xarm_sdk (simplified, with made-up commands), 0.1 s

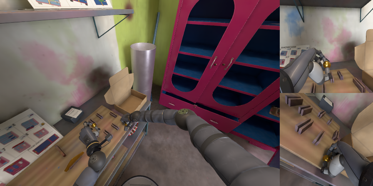R 529 129 836, 1 1 -100, 51 86 1, 11, tips 17 27 107, 18 63 109, 7 43 74, -10 40 66, -21 39 60. L 418 299 1023, 80 17 -58, -25 -78 -58, 10, tips 18 -29 107, 18 -63 108, 7 -45 63, -10 -43 56, -22 -41 51. Base. Camera 133 2 1571, 73 2 -68, 3 -100 0
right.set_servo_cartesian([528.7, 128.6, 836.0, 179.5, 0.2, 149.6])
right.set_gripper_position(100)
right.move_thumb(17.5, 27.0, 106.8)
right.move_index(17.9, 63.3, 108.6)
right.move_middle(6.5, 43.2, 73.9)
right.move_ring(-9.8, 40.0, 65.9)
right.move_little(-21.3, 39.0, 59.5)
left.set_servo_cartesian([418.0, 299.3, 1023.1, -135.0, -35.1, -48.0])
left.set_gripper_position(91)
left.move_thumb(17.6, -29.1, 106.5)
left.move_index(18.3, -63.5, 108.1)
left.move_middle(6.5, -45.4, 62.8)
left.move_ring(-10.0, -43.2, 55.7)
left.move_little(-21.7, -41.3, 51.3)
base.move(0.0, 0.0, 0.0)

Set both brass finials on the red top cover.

right.set_servo_cartesian([528.6, 128.6, 835.9, 179.5, 0.2, 149.6])
right.set_gripper_position(80)
right.move_thumb(17.4, 29.5, 105.3)
right.move_index(18.3, 60.0, 106.5)
right.move_middle(6.5, 43.2, 72.4)
right.move_ring(-9.9, 40.0, 64.5)
right.move_little(-21.2, 39.0, 58.6)
left.set_servo_cartesian([418.1, 299.2, 1023.1, -135.0, -35.1, -48.0])
left.set_gripper_position(0)
left.move_thumb(17.6, -34.7, 104.0)
left.move_index(18.9, -55.0, 104.2)
left.move_middle(6.6, -45.0, 63.2)
left.move_ring(-10.4, -42.7, 55.6)
left.move_little(-21.3, -41.3, 51.4)
